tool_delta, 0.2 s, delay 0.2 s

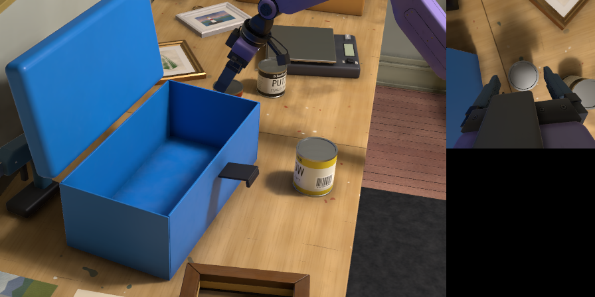R 35 861 1531, -40 90 15, 36 0 93, 94. Camera 1864, 1 57 82, 100 -2 0

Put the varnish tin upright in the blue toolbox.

R490503534500500500500
